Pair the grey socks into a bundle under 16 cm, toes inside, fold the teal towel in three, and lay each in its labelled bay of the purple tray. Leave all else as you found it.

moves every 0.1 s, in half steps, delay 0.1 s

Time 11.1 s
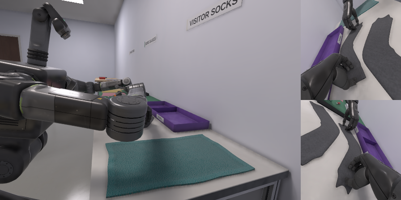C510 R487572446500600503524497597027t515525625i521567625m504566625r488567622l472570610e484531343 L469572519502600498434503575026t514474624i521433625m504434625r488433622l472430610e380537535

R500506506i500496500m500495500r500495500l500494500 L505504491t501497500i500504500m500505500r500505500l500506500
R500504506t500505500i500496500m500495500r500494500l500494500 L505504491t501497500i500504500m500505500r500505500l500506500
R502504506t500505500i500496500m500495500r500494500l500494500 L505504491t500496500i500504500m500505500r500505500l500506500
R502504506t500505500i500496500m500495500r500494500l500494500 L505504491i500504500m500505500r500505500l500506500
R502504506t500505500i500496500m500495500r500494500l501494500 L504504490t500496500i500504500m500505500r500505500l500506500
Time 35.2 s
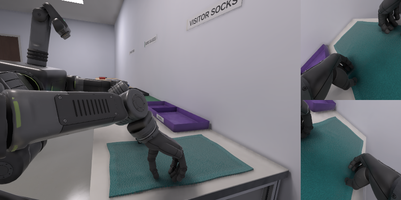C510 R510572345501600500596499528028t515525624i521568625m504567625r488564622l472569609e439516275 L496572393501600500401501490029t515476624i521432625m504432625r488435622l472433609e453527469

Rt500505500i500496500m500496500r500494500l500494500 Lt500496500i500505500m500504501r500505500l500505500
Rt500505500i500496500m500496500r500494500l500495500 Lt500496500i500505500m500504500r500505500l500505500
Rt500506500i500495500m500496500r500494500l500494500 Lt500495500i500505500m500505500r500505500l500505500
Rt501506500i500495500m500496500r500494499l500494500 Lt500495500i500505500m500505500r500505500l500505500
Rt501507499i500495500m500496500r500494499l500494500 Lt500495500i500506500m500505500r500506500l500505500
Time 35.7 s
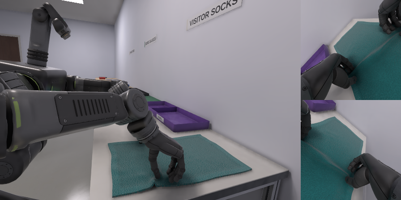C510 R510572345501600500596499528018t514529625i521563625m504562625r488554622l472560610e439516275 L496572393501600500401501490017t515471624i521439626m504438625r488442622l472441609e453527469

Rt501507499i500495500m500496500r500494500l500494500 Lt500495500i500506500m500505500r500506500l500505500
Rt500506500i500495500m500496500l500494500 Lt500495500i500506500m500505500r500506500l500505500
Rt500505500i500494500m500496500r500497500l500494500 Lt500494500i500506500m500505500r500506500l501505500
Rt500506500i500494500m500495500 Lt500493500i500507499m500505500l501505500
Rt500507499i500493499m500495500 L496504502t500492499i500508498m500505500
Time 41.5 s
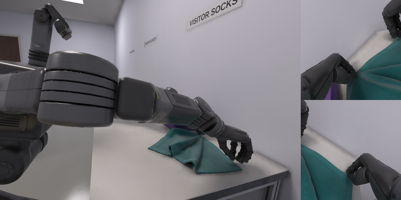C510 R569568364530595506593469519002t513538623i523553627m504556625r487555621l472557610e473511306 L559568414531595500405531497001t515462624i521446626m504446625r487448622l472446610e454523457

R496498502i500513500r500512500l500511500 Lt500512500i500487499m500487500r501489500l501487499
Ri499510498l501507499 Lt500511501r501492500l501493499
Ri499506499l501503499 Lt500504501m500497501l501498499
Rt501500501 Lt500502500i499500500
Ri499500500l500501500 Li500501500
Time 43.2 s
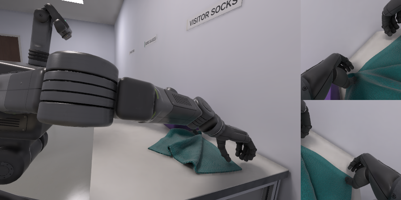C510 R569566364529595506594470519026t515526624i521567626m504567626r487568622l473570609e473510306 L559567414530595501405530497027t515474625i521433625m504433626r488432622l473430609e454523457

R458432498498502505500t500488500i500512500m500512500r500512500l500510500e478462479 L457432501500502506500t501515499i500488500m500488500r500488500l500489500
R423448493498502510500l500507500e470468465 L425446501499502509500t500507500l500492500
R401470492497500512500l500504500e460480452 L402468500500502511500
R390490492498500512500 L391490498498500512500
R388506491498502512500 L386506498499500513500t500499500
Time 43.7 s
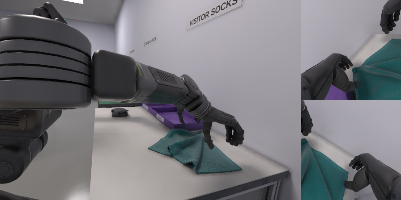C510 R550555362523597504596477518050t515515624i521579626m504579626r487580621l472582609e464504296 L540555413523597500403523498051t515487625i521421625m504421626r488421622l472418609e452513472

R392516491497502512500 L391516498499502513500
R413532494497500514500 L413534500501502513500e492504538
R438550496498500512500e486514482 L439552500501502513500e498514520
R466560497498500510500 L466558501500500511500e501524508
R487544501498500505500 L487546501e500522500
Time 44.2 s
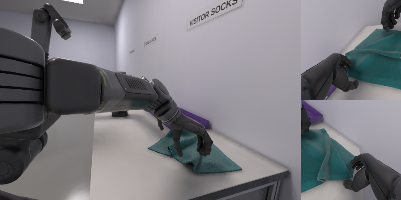C510 R531565360514599502597486518050t515514624i521579626m504579626r487580621l472582609e458507288 L521565413514599500401514499050t515486624i521421625m504421626r488421622l473418609e450516482

R496528500 L494528502499500503500
R496508502 L496508500
hold
hold
hold
R498494501 L498494501
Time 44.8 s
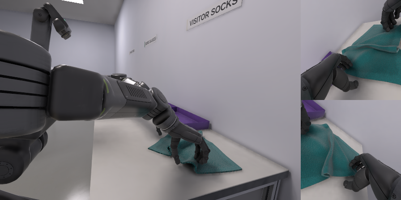C510 R530569360512599502598488518050t515514624i521579626m504579626r487580621l472582609e458508289 L520569413512599500401512499050t515486624i521421625m504421626r488421622l473418609e450517482

R489478500500502500500 L494478500500502500500
R477462501500504500500 L486464497500504500500
R460472502500506500500 L472476495500506500500
R448496500500506500500 L461498490500506500500
R459520500500504500500 L471520493500504500500
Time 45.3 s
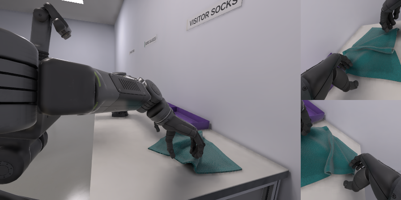C510 R523565360512599501598488514050t515514624i521579626m504579626r487580621l472582609e455507286 L516565411512599499401512503050t515486624i521421625m504421626r488421622l473418609e449516484

R479528502500504500500 L488526497500504500500
R494522500 L496518500
hold
hold
R496496502
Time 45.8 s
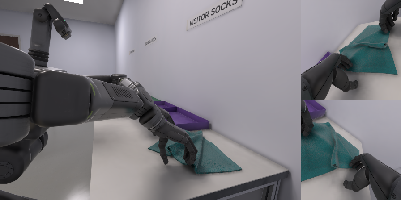C510 R521569360512599501598488513050t515514624i521579626m504579626r487580621l472582609e455509286 L514569411512599499401512504050t515486624i521421625m504421626r488421622l473418609e449518484

hold
L499498503
L501498502
R499498503
hold
hold
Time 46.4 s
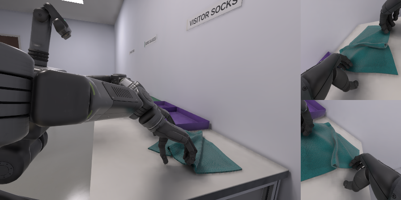C510 R521569360512599501598488513050t515514624i521579626m504579626r487580621l472582609e456509286 L514569411512599499401512504050t515486624i521421625m504421626r488421622l473418609e449518484

hold
R496480500 L496480502
R492464501 L493466503500502500500e500478500
R481474501 L484476504e498482505
R473498503500502500500 L477500503502502499500e497496508
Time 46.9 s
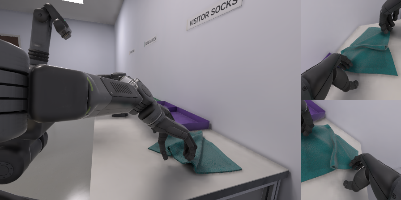C510 R519565360512599501598488513050t515514624i521579626m504579626r487580621l472582609e454508285 L513565411512599499401512505050t515486624i521421625m504421626r488421622l473418609e448515485

R479518502 L482518503e498510505
R490524502 L490522502500502500500e501512502
R496516502 L496516502
hold
hold
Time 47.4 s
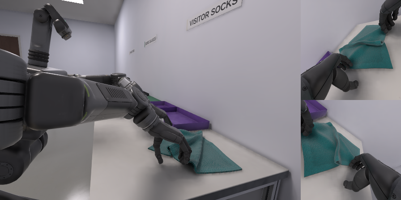C510 R517569360512599501599488512050t515514624i521579626m504579626r487580621l472582609e454510285 L511569411512599500401512506050t515486624i521421625m504421626r488421622l473418609e448517486

R496496502
hold
hold
R503478501500498500500 L500482500500496500500
R510464498500494500500 L500470500500494500500
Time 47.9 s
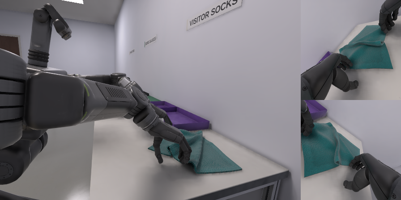C510 R518567360512599502598488513050t515514624i521579626m504579626r487580621l472582609e454510285 L511567411512599500401512505050t515486624i521421625m504421626r488421622l473418609e448516486

R522474495502492499500e493488499 L505478496500492500500
R529500492500492500500e504494505 L508502492500490500500
R524518494500494500500 L508516494499492498500
R511526500500494500500 L502522499499494498500
R501516502 L499514503498496501500
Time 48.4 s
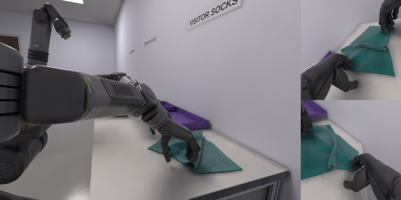C510 R523569359511599503598488518050t515514624i521579626m504579626r487580621l472582609e454509285 L513569410512599500401512499050t515486624i521421625m504421626r488421622l473418609e450517482

L496502502
hold
hold
R497476503t500504500i500497500m500497500r500497500l500497500 L493474505500502500500t500497500i500503500m500503500r500503500l500502500
R494456511499500503500i500498500m500499500r500493500l500493500 L485450511501506502500i500501500m500501500r500505500l500505500
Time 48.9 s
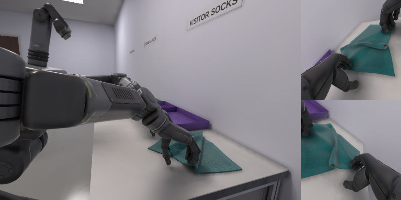C510 R523568359512599503597488519048t515515624i521579626m504578626r487579622l472581609e454509285 L512568410512599500401512498049t515485624i521421625m504421626r488421622l473418609e449517483

R482446534500500504500t500510499i500495499m500497499r500493500 L468434522502510504500t500492499i500504500m500502499
R470458556498500505500t500501500i500497500m500499500r500497500l500497500 L449440533502514504500t500497500m500503500e476462547
R462474575498500505500t500506499i500495499m500497499r500496500l500496500 L433452546500516504500t500495500i500503500m500503500e466468564
R461490582499500507500t500498500i500499500m500498500r500502500l500501500 L422466552500516506500t500501500m500501500
R459502583499500507500l500502500e546468563 L419476554501516508500m500501500
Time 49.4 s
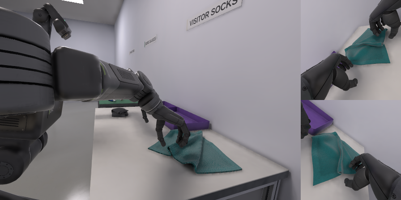C510 R515560373507600502598493519036t515522624i521573625m504575625r487572622l472574609e461502293 L499555419508600500401508510039t516479624i521426625m504425625r488425622l472423609e442509497

R462508579499500507500 L420476551501516508500
R468524563499500507500 L425480549501516508500
R477538542499500507500 L435482542500516506500
R487542521498500505500 L449486533500516506500
R494538507 L460488523500514506500
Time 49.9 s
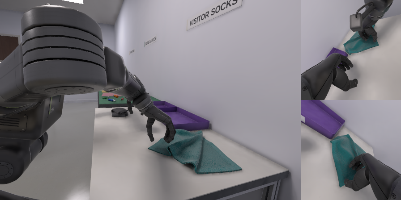C510 R508567387501600500598499519039t515520624i521574625m504574625r487575622l472576609e470500306 L481550430503600500403503524040t515481624i521426625m504426625r488425622l472423609e430507512

R498520501 L479492513
L493496503501504502500
R500498500
hold
L498498501
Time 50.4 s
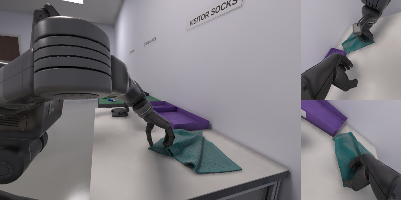C510 R509570387501600500598499519039t515520624i521574625m504574625r487575622l472576609e471501306 L478550432500600500404500528040t515481624i521426625m504426625r488425622l472423609e428507514

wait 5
R498502501
R498504501
R498506501 L497498499
R497506499
R496506500
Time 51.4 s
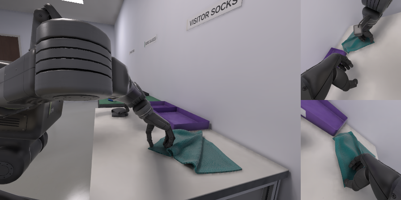C510 R509572387501600500598499519039t515520624i521574625m504574625r487575622l472576609e471502307 L478550432501600500404500528040t515481624i521426625m504426625r488425622l472423609e428507514

R496506500t500504500i500495500m500495500r500495500l500495500
hold
Rt500504500i500495500r500495500l500495500
R498506501t500504500i500495500m500496500r500495500l500495500
Ri500495500m500496500r500495500l500495500 L498498501
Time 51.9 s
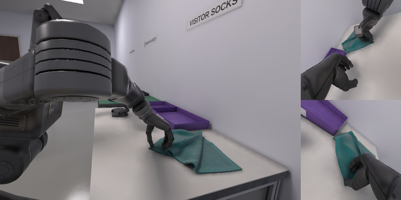C510 R509572387501600500598499519031t515523624i520569626m504569625r487569622l472570609e471502307 L478550432501600500404500528040t515481624i521426625m504426625r488425622l472423609e428507514

R497504499t500504500i501494500m500496500r500495500l500495500
Rt500504500i501494500m500496500r500495500l500495500
Rt500504500i500494500m500496500r500495500l501495500
Rt500504500i500494499m500496500r500495500l501495500
Rt500505500i500494499m500496500r500495500l500495500
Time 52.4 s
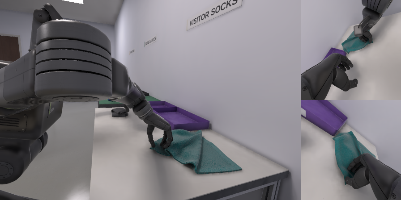C510 R509572387501600500598499519019t515528624i521560626m504562625r487561622l473562609e471502307 L478550432500600500404500528040t515481624i521426625m504426625r488425622l472423609e428507514

Rt500505500i500494500m500496500r500495500l500495500
Rt500505500m500496500r500495500l500495500
Rt500505500i500495500m500496500r500495500l500495500
Rt500505500i500494500m500496501r500495500l500495500
Rt500506500i500494499m500496500r500495500l500495500
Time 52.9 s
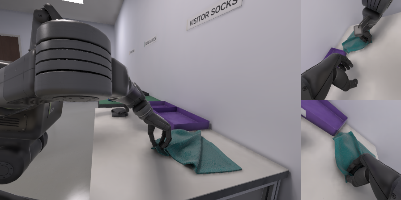C510 R509572387501600500598499519007t515533625i521554626m504556625r487553622l472554609e471502307 L478550432501600500404501528040t515481624i521426625m504426625r488425622l472423609e428507514

Rt500507500i500493498m500495500r500494500l500495500
Rt500504499m500494499
Rt500503499i499498500m500494500
Rm500494499
R496504500t501510498i499496499m501499499
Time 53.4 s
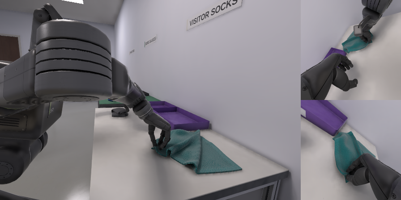C510 R509571387501600500598499519003t514533625i521552626m503551626r487547622l472549609e471502307 L478550432501600500404500528040t515481624i521426625m504426625r488425622l472423609e428507514

Rt502519495i499492497m501497498
Rt503526491i499488495m501495497
Rt503526490i499487494
Rm500493496
hold
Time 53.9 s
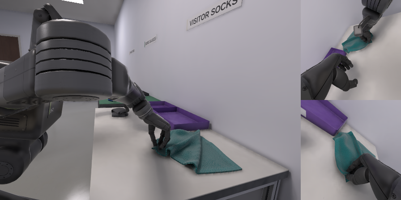C510 R509571387501600500598499519001t515536625i521553626m503552626r487547622l472549609e471502307 L478550432501600500404501528040t515481624i521426625m504426625r488425622l472423609e428507514

hold
hold
R485478489501498502500
R470460476501494502500
R459448465500486500500
R453448457500478500500
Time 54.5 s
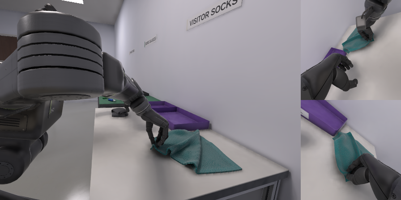C510 R504565383500600500597500524001t515536625i522553626m503552626r487547622l472549609e466501300 L478550432500600500404500528040t515481624i521426625m504426625r488425622l472423609e428507514

R450458449500474500500
R450472443500474500500
R449484437498474501500
R453494435498476501500
R452504433499476503500
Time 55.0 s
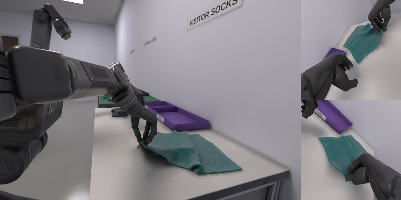C510 R491559368500600500589500545001t515537625i522553626m503552626r487547622l472549609e448509280 L478550432501600500404500528040t515481624i521426625m504426625r488425622l472423609e428507514

R453508435501474502500m502493497
R454514437500474500500
R455518441500474500500
R463518448498474501500
R472516460498476501500e436548488
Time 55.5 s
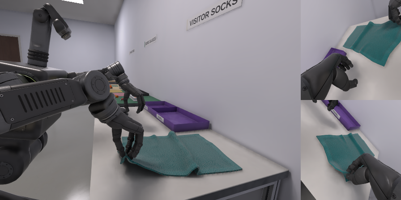C510 R480563350500600500575500566001t516537625i522553626m504552626r487547622l472549609e423525269 L478550432501600500404500528040t515481624i521426625m504426625r488425622l472423609e428507514

R484508478498486501500
hold
hold
hold
hold
